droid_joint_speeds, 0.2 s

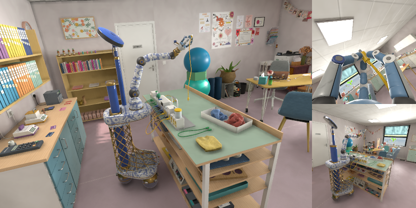R joints -3 14 -8 78 -140 55 -69, 635 -167 1645, 54 -56 63, 21 -63 -74, 14, tips 0 -13 145, 15 7 146, -14 6 146. Torso joints 584. Base. Camera -78 -1723 1660, 19 91 -36, 97 -24 -8

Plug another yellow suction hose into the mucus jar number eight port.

[0.08, 0.08, -0.07, -0.54, -0.31, -0.40, 0.03, 1.00, 0.000, 0.000, 0.000, -0.005, 0.001, 0.000, 0.000, 0.000, 0.000, 0.000, 0.000, 0.000, 0.00]
